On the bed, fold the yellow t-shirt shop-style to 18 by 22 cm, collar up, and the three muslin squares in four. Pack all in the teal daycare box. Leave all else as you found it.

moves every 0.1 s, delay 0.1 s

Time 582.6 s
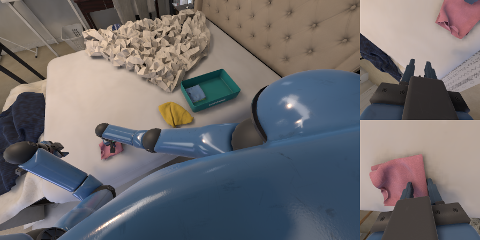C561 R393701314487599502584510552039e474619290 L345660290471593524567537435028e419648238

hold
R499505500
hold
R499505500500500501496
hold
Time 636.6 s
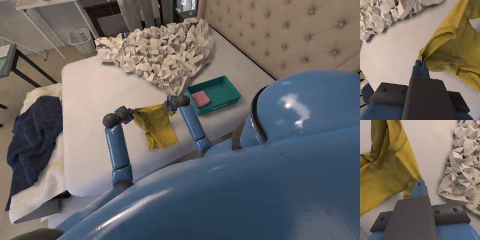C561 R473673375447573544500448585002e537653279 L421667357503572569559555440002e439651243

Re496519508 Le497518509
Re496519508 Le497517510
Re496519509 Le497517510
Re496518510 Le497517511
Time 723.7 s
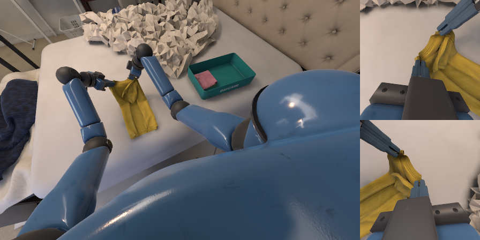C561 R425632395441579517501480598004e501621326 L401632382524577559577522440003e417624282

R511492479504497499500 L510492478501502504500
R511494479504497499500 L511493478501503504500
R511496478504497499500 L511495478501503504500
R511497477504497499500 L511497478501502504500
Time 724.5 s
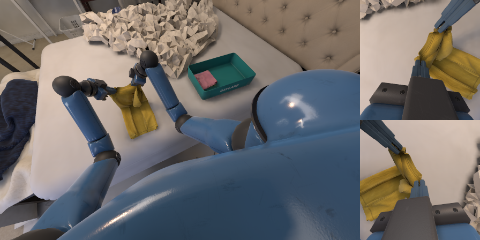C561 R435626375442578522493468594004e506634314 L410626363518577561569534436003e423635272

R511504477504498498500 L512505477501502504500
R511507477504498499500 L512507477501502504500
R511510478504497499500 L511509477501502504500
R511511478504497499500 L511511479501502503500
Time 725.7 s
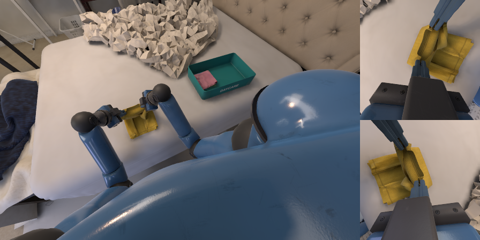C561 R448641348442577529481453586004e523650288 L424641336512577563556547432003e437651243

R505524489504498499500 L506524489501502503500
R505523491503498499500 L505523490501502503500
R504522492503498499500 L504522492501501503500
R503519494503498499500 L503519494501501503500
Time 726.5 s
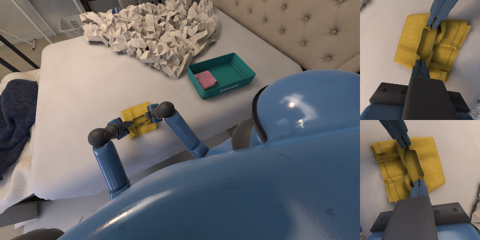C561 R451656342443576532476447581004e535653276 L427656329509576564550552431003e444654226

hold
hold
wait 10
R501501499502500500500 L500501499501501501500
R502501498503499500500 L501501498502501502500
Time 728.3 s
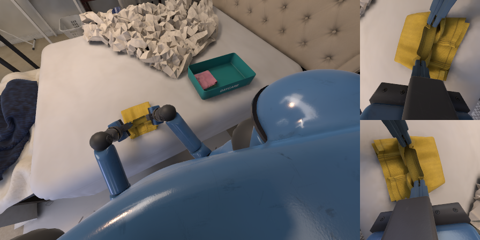C561 R452656340442573535475443578004e538654272 L428656327507573568547557433003e445654221

R506503492508499501500 L503502491506501506500
R505503492508499501500 L504503491506501505500
R504505492507499501500 L504504492505501505500
R504506493506499501500 L503505493505501505500
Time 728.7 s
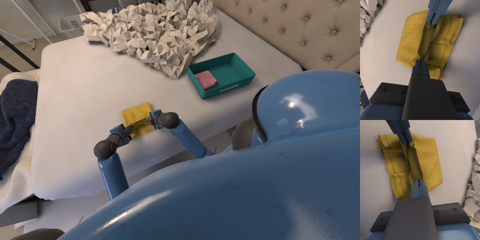C561 R455657336440568543475433570004e545654266 L429657323503568574541566438003e448653211

R503505495505499501500 L502505495504501503500
R502504497503500501500 L501504497502500502500
R501502499 L500503498501500501500
hold
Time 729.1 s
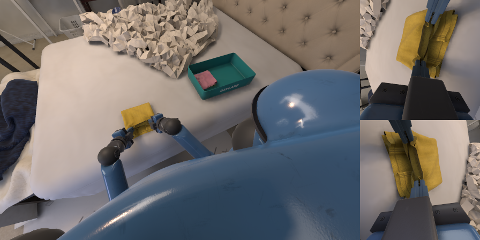C561 R456658334439564547475428565004e551653262 L430658321500564577537572441003e450652204

hold
hold
hold
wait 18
R501504499501500500500 L501504499
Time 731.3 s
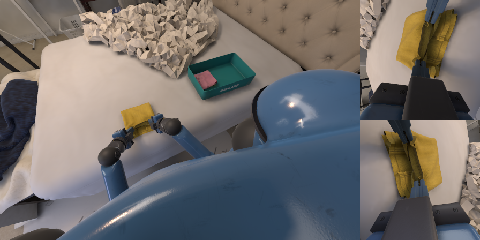C561 R456658334439564547475428565004e551653262 L430658321500563577537572441003e450652204

R502507497502500501500 L501506498501499501500
R502507496502500501500 L501507497502499502500
R502506497502500501510 L502507496502500501510
R502505498 L501505497
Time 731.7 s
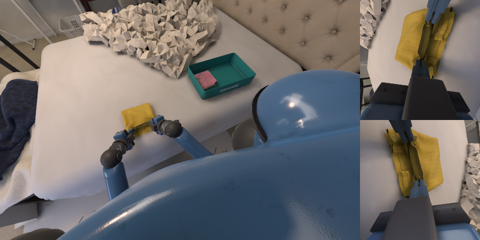C561 R456660333438562548476426563004e553653261 L431660320499562578536573443003e451651201

R501504498501500500512 L501504498501500500513
R501502498 L501502497
R502501496 L502501496
R504501493499500500500 L503501494499500500500
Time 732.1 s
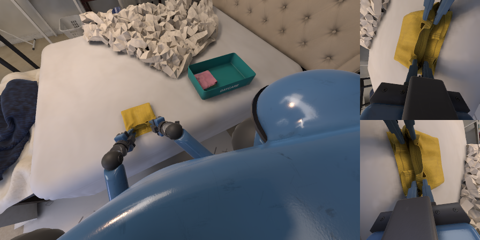C561 R457661332438561549476426562016e555652259 L431661318499561579536574443016e451651198

R505502490498500499500 L505502491498500499500
R506503488497500498500 L506502488497500499500
R507504487496500498500 L507503486496500498500
R507504486496500498500 L507504486496500498500
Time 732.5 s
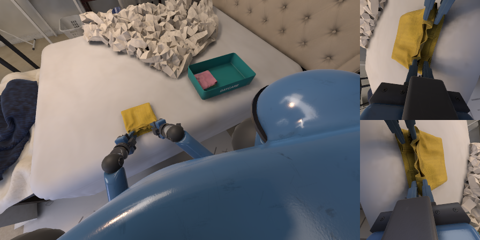C561 R459662327439564547475428565016e558652258 L433662314500564577537572441016e452650195

R506503485496500498500 L507504486496500498500
R507503485495500498500 L507503486495500497500
R508502486494500497503 L507502486494500497503
R508500487492500496500 L506500485492500496500
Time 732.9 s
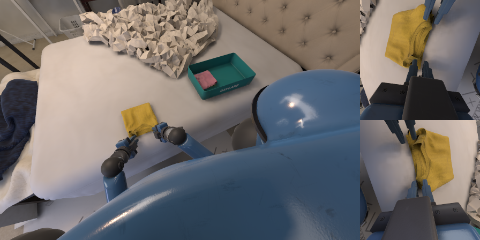C561 R463663321441569542473434570016e561651257 L436663308502569572540566436016e452649192

R509498489490500495508 L503498485490500495507
R511493493489500494500 L499493487489500494500
R510489497489500494500 L497489490489500495500
R506492499493500496500 L498492494493500497500
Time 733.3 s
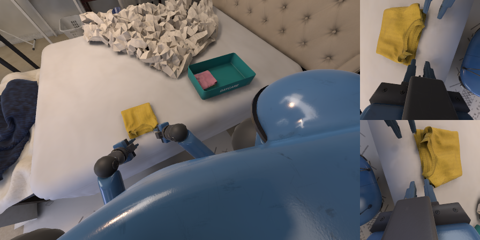C561 R467660317447579531469447579024e558652258 L437660302508579561544552427023e452650195

R502498500497500499500
hold
hold
R500501500
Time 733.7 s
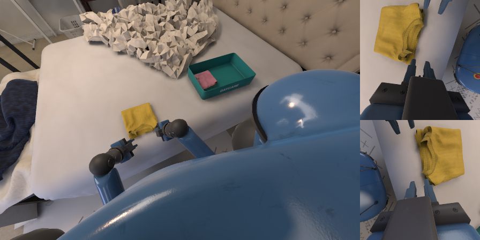C561 R468659317448581527467452581024e554652260 L437658301509581558545549425023e452651199

R500497500e498495501 L500496501e499495505
R500488500e498486501 L500488500e499487505
R500481500e497481502 L500481500e499481505
R500477500e495480503 L500477499e498481506
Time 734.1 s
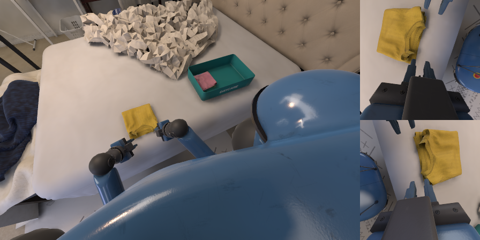C561 R468658317448581528468452581024e555654260 L437658301509581558545549425023e452652200

R500477500e495481503 L500478499e498482507
R500481500e497481502 L500481500e499482505
R500486500e500481500 L500486500e500481502
R500494500e501485499 L500493500e500485500
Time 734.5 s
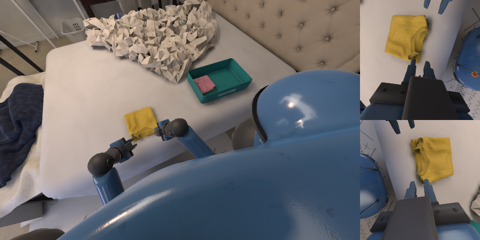C561 R468657317448581528468452581024e554654260 L437657301509581558545549425023e452652201

Re500493500 Le500494501
L500502500
hold
hold
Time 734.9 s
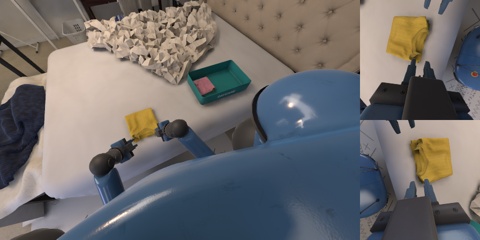C561 R468659317448581528468452581024e555652260 L437659301509581558545549425023e452651199

R498501504500500499500 L498501504499500500500
R496502509499500499504 L496502509498501499505
R492505516498500498500 L492505516497501499500
R488506521497500497508 L489506522496500499508
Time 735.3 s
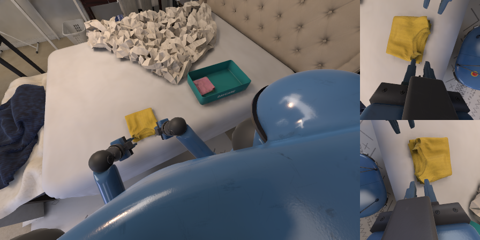C561 R467659320449582527467453582024e552653261 L435659304510582556545547424025e451652203

R486506526496501496500 L487507526495500499500
R485507528495501495506 L486508529493501498504
R485507528494500494500 L486508530492501498500
R485507529494500494503 L486507530492501498503
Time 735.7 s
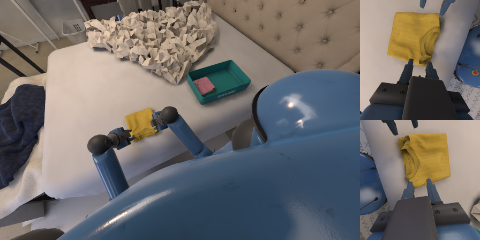C561 R460662331455587521465461585035e540654271 L430662315512587549545539420035e446654219

R485507529494501494500 L486507529492501498500
R485507528494501493500 L486507530492501498500
R484507528493500492500 L485507531490501498500
R483507530492500491504 L485507532489501497504
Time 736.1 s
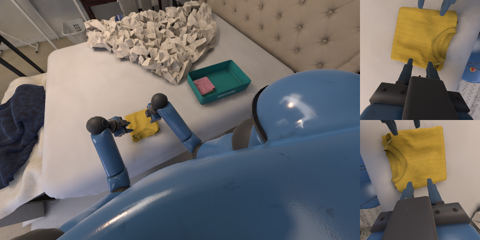C561 R454665343464593512462473588038e526651285 L424665329516592537545526415038e439652239

R484507530491501491500 L485507532488501497500
R484507528491501491500 L486507531488501497500
R486506525491501490500 L487507528488501497500
R488506523490501490500 L488507525488501497500
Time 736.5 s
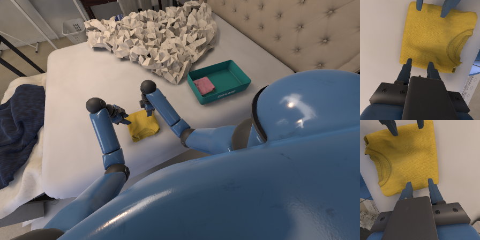C561 R447668356478598499460492591042e512643300 L417668342521596519544508411042e431644259

R489508520491501490500 L490508522488501497500
R490509517491501491500 L492508519488501497500
R492508513492501492500 L493508515489501497500
R494506510493501492500 L494507512490501498500
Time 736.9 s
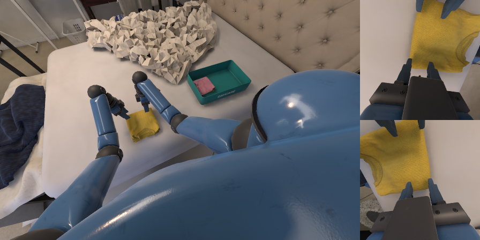C561 R442671365492599485461511592042e501630314 L413671352526597500543489410042e425632276

R496505507495500494500 L496505507493500499500
R497504504497500497500 L499503504496500499500
L500503501
hold
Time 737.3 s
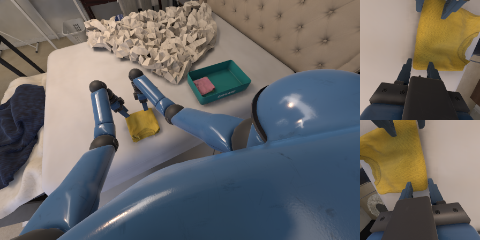C561 R440672367500597478463521591042e495621321 L412672355528595490541479411042e422623285

R501501500500500500500 L500501500500500500500
R500501500
hold
R500501500500500500503 L500501500500500500503
R500502500 L500502500
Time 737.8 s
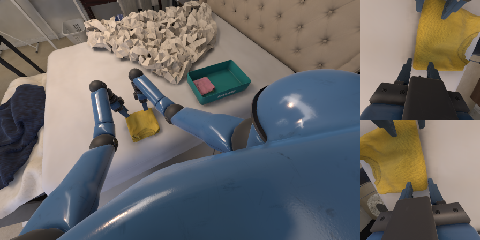C561 R440672367500597478463521591042e494620321 L412672355528595490541479411042e422623285

R500504500500500500504 L501504500500500500504
R500506500 L501506501
R500508500500500500507 L500508501500500500505
R500510500 L500509502
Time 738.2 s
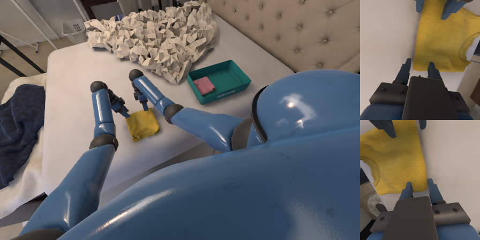C561 R440674368500597478463521591042e494620321 L412674355528595490541479411049e422623286

R500511500500500500508 L500510501
R499511501 L500511501
R500511500 L500511500
R500510500 L500510500
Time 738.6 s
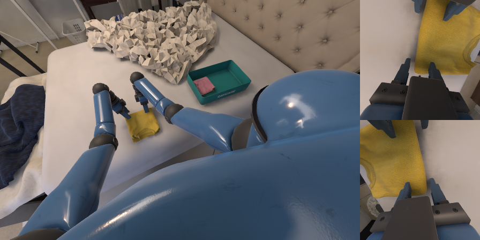C561 R440678368500597478463521591050e494620322 L412678356528595490541479412049e422622286

R500509500 L500509500
R500507500 L500507500
R500505500 L500505500
R500503500
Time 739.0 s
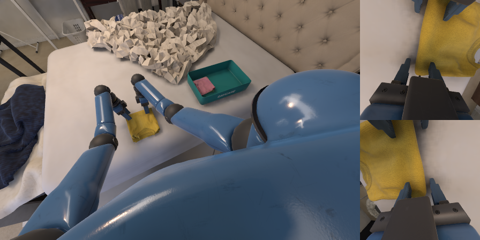C561 R441681367500597478463521591050e494620322 L412681356528595490541479411049e422622286

hold
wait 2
R500502500 L500502500
R500503500 L501503500
R500504499 L501504500
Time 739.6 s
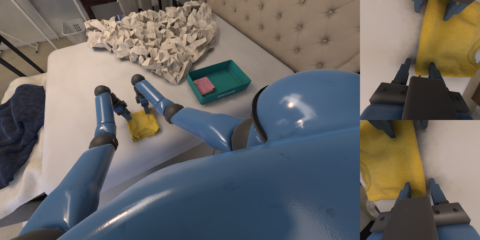C561 R441682368500597478463521591050e494620322 L412682355528595490541479411049e422622286

R499505499 L501505500
R499505499 L501505500
R499506499 L501505500
L501506500
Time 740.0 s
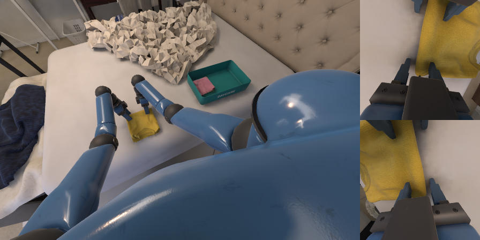C561 R440682368500598478463520591050e494620322 L412683356528596491542479411049e422622286

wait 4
R499507499
R500506498499500500494 L502506499499500499494
R500506497 L502505498
R500506496498499500487 L502505497499500499488
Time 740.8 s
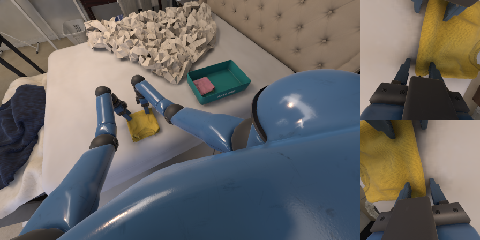C561 R440682368500598479464519591050e494620322 L412683356527596491542480411049e422623286

R501505495 L503505497
R502504495498500500492 L503504496499500499484
R502504495 L503503496
R501504496499500500490 L501503497499500500490
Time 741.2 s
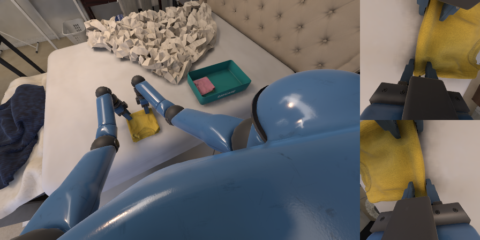C561 R441683367500598478463520591032e495622321 L413683355528596491542479412031e423624285

R501504496500500500490 L501503497499501500490
R501504497500500500493 L502503498500500500495
R501505497 L502504498
R501505497499500500492 L501505497500500500492
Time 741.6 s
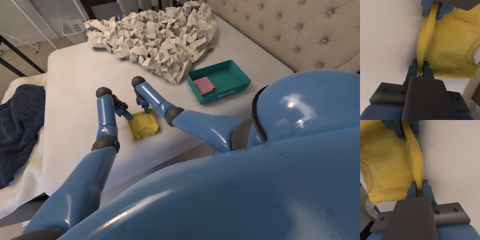C561 R441683365499598478463520591018e495623320 L413683354528596490542479412018e423625284

R501505496 L501504497
R502506496500500499495 L502505497499500499495
R501505496 L501505497
R501506497 L500505497500500500500
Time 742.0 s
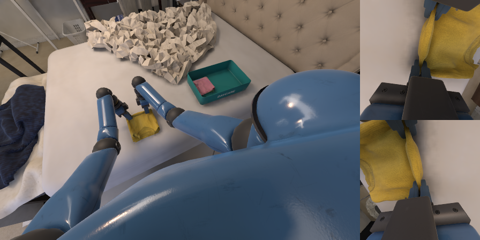C561 R441682365500598478463520591008e496624319 L414683353528596491542479412008e423626283

R501506497499500500500 L501506497
R502505497 L501506497
hold
R501506498
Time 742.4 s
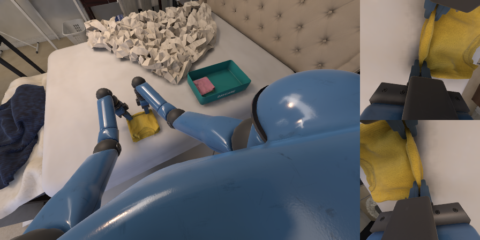C561 R442682364499598478463520591008e496625318 L414683352528596491542480411008e424627282

hold
hold
hold
L500506498
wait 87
R501504499501500500500 L500504498500500501500
R501502498502500501500 L500501498502500501500
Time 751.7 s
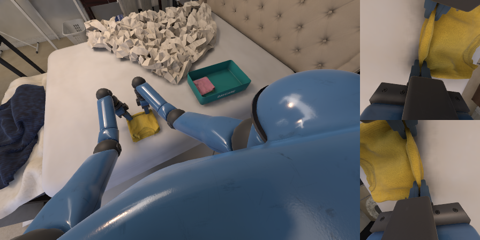C561 R442682364499598478463520591008e496625318 L414683352528596491542480411008e424627282

R501498498504500502500 L500497498504500502500
R501494498507500502500 L500492498507500504500
R501490497509500503500 L501488498509500504500
R502487497509499504500 L501486497509500504500
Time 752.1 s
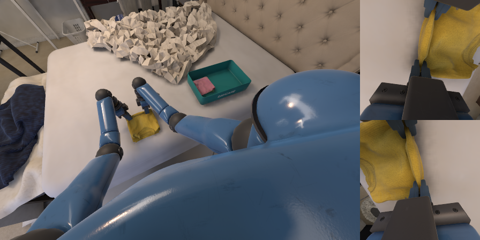C561 R442680363497599485462513592008e499629314 L415681351525597497542487410007e426632277

R502486497510499504500 L501484496509500505500
R503486496510499504500 L502484495510500505500
R503485494510500504500 L503485493510500504500
R504484493510500504500 L503485493510500504500
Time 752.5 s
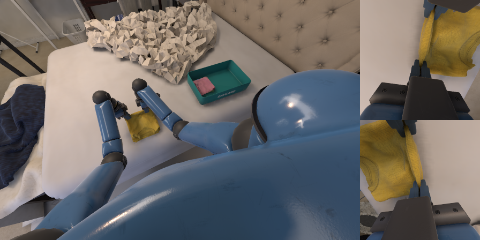C561 R443673361491600500461497592008e504636307 L415673349518598512543503410007e429638269

R504485492509499504500 L504485492509500505500
R505486492509499504500 L505485491509500505500
R505486491510499504500 L505486490509500504500
R505487489510499504500 L505487489509501504500
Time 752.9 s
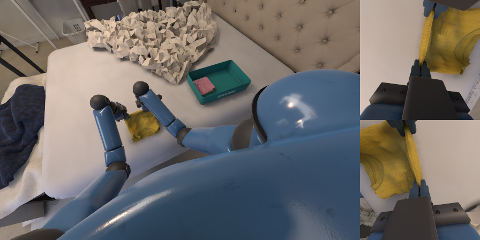C561 R445666358484598514461481590007e508642300 L417666346511596526542519411007e433644261

R505488489509500503500 L506488489509501504500
R505490490507500503500 L506490490508500504500
R504494492505500503500 L504493492506500503500
R503497495504500502500 L502496495503500501500
